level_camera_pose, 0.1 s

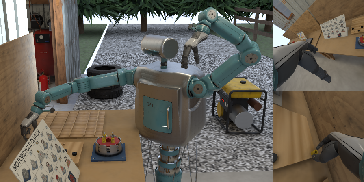R -565 718 1591, 0 100 0, -69 0 -72, 13, tips 15 27 124, 16 67 126, 7 43 74. L 237 280 1400, 0 100 0, 63 0 78, 96, tips 15 12 123, 21 -106 124, 4 -106 125. Base. Camera 776, 0 28 96, 100 0 0
R359680648500600500431500428013t500500500i500500500m500500500 L559570600500600500563500578096t500500500i500500500m500500500 B500500500

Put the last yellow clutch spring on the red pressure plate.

R359681648500600500431500428013m500500499
